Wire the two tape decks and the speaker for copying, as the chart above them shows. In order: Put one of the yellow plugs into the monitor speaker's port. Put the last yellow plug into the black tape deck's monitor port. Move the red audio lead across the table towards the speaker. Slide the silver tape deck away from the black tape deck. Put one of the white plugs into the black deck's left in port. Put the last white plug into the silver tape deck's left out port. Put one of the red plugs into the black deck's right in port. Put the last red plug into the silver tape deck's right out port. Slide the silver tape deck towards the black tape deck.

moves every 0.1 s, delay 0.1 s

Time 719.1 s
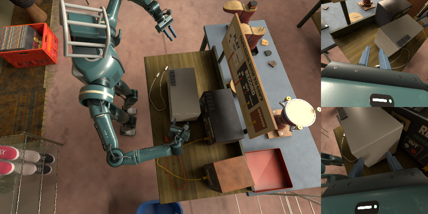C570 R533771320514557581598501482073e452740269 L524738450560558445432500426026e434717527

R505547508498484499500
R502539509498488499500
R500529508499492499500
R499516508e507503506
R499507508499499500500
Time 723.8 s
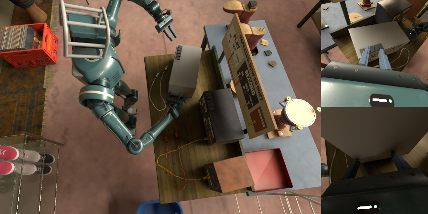C570 R529792377516559579598500480090e467749283 L524738450560558445432500426026e434718527

R500499511
hold
hold
hold
hold
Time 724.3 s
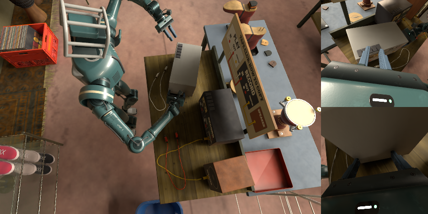C570 R529791379516559579598500480090e468749283 L524738450560558445432500426026e434718527

R498498496
R496496487
R495492477
R493484473500500500460
R491469478499500500460
R489454489499500500460
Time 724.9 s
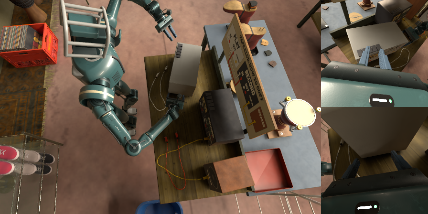C570 R527786370516559579598500481086e462745277 L524738450560557445432500426026e434718527

R487447501499501500460
R486447510498502501460
R484450518498502501464
R482454525498503501500e510475503
R477463532498504501500
